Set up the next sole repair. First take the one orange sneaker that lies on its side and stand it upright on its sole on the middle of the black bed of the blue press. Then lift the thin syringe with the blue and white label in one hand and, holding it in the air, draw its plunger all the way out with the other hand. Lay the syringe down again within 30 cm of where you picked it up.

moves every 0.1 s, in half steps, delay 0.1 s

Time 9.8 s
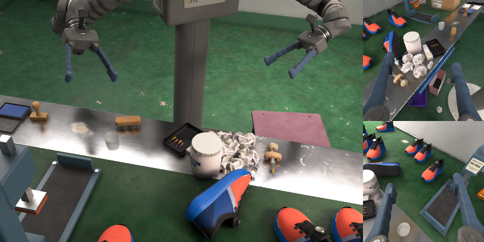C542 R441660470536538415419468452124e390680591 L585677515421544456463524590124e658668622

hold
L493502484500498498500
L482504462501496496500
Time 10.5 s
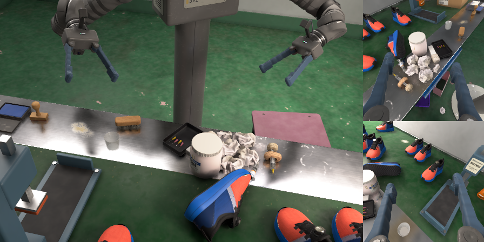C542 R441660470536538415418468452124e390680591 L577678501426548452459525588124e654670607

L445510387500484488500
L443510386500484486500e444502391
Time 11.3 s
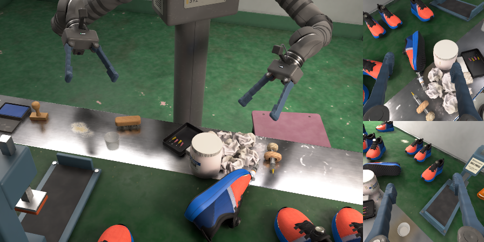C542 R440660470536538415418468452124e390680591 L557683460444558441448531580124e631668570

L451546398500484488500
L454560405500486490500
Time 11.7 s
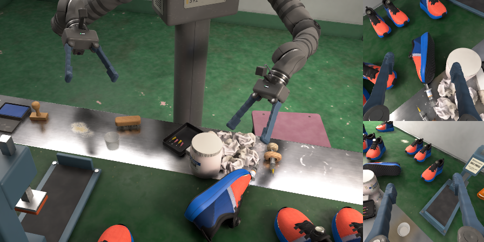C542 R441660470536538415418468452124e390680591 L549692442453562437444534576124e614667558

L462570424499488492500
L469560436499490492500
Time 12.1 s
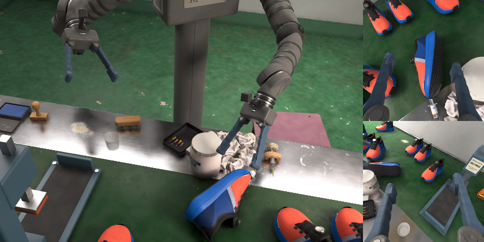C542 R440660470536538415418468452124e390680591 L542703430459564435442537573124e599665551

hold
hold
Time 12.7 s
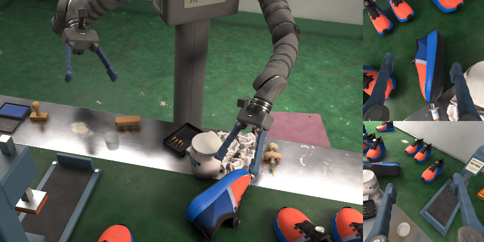C542 R441660470536538415419468452124e390680591 L542705429460564434441537572124e597665550

L493556493498500502500
L494568491
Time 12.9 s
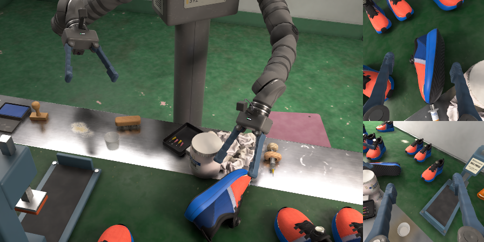C542 R440660470536538415418468452124e390680591 L542709428460564434441537572124e595667550

L494578491
L492576490500500500500
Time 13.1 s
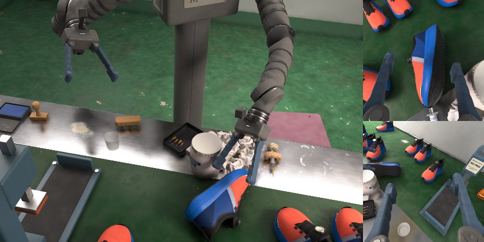C542 R441660470536538415418468452124e390680591 L541716428460563434441537572124e591668550

L494570491
L495560491500500500460
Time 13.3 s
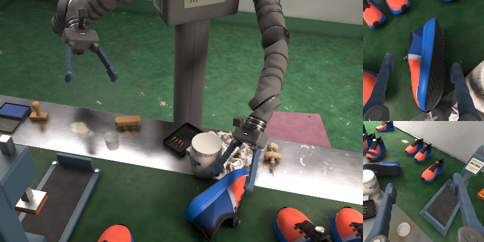C542 R441660470536538415418468452124e390680591 L540723427459564434441537572124e586669550

L497548493500500500460
L497534495500500500460
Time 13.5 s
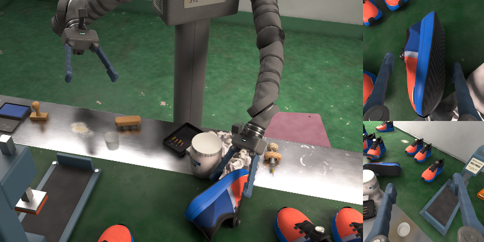C542 R441660470536538415418468452124e390680591 L540728426459563434441537572123e582668549

L496518497500500500460
L498508498500498500460
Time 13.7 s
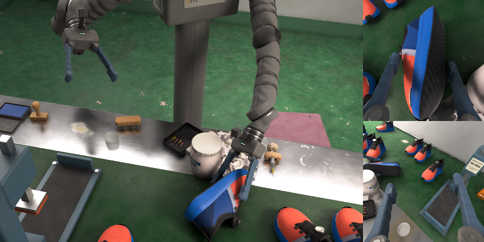C542 R440659470536538415418468452124e390680591 L540730426459563434441537572094e579667549

L500504498500498498490
L500504500500500498490
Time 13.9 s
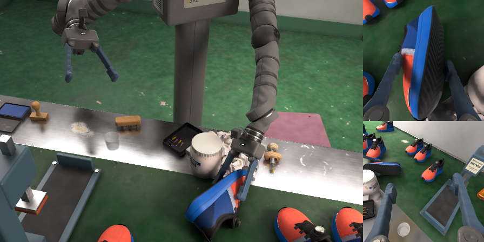C542 R441659470536538415419468452124e390680591 L540730426460563434441537572090e579667548

L500502500500500500490
L500502502500500500490
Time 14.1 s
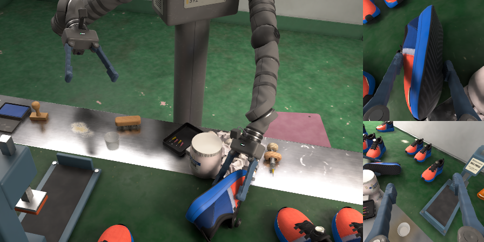C542 R440660470536538415419468452124e390680591 L540730426460563434442538572088e579667548

L500502502502500500490
L500502502502500500490
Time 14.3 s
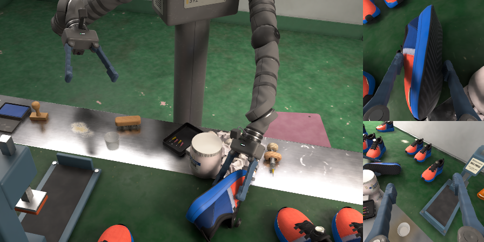C542 R440660470536538415419468452124e390680591 L540730426460563434441538572085e579667549

L500502500502500500490
L500500500500500500490
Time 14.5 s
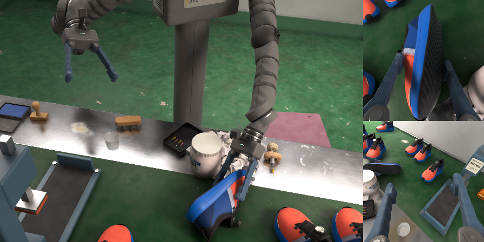C542 R441660470536538415419468452124e390680591 L540730426460564434441538572083e579667548

L500500500500500500490
L500500502500500500490
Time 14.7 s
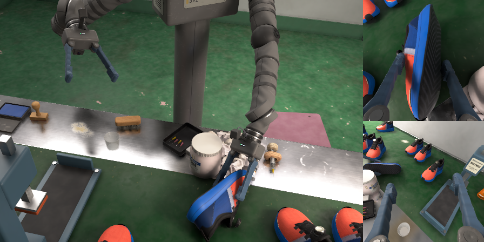C542 R441660470536538415419468452124e390680591 L540730426460564434442538572080e579667548

L500500502500500502490
L500500500500500502490
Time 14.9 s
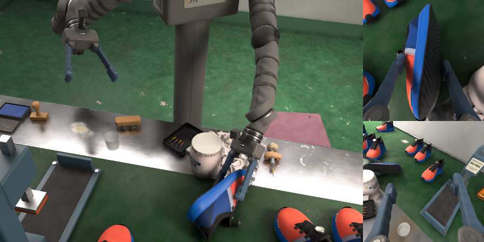C542 R440660470536538415419468452124e390680591 L540730426460563434441538572077e579668549

L500500500502500500490
L498500500502500500490
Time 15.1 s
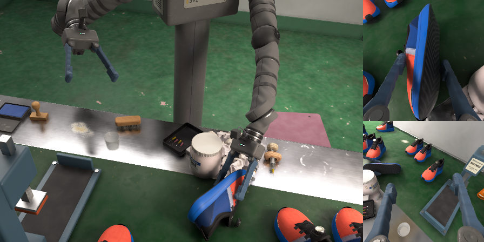C542 R441660470536538415419468452124e390680591 L540730426460563434441538572074e579668549

L498500500502500500490
L500500502500500500490
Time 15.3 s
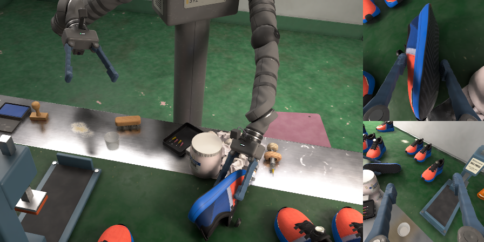C542 R441660470536538415419468452124e390680591 L540730426460563434441538572072e579667549

L500500502502500500490
L500500502502500500490
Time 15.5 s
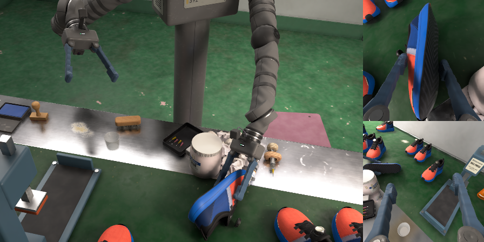C542 R441660470536538415419468452124e390680591 L540730426460563434441538571069e579668549

L500498500502502500490
L500500500500502500490
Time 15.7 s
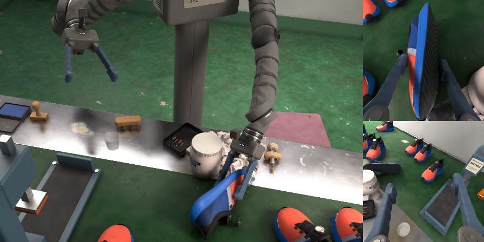C542 R440660470536538415419468452124e390680591 L540730426460563434441538571067e579667549

L500500500500500500490
L500498502502500500490
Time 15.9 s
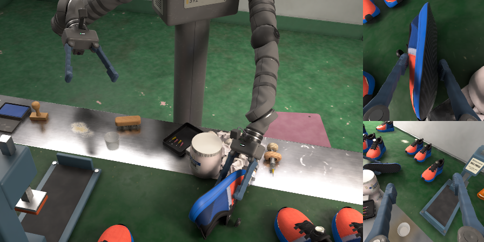C542 R441660470536538415419468452124e390680591 L540730426460563434441538572065e579667549

L500498502502500500490
L500498500502500500490
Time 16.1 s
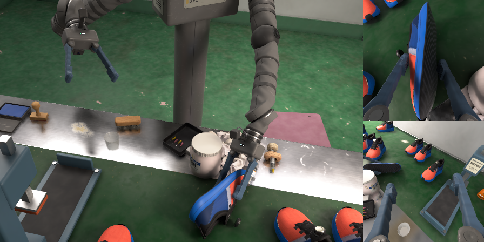C542 R441660470536538415419468452124e390680591 L540730426460564434441537572062e579667548

L500500500500500500490
L500500500500500500490
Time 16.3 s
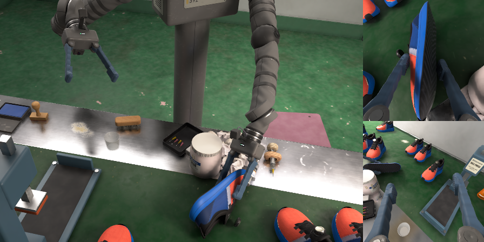C542 R441660470536538415419468452124e390680591 L540730426460564434441537572060e579667548

L500500500500500500490
R502500500 L500496500500500502490
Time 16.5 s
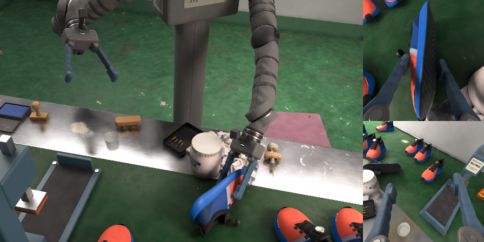C542 R441660470536538415419468452124e390680591 L540730426460564434441538572058e579667548

R508500499505498497500 L497474504500500502490
R516500499512494492500 L494446509500500500490
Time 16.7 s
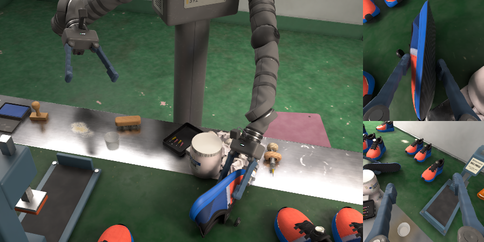C542 R441660470537538415418469451124e390680590 L540729426460563434441537572056e580668549

R527500497518490489500 L489414514500502500490e572502508
R533498496523488486500 L487396518
